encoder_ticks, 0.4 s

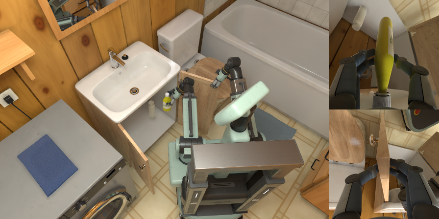R joints -9 124 53 17 -111 -135, 476 -31 788, 15 30 -94, -89 46 0, 13, tips 0 -15 145, 12 15 146, -12 15 146. L joints -4 99 8 -36 -99 -2, 472 286 622, 0 59 -81, -100 0 0, 33, tips 0 26 145, 12 -25 146, -12 -24 146. Torso joints 247. Camera -533 324 2004, 56 -1 -83, -5 -100 -2
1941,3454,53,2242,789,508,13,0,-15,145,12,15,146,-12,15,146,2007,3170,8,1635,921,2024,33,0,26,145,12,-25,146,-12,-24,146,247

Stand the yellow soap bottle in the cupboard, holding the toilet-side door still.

1941,3455,53,2242,788,508,0,0,0,138,12,4,142,-12,4,141,2096,3022,20,1639,1080,2057,19,0,9,140,12,-11,142,-12,-12,143,247
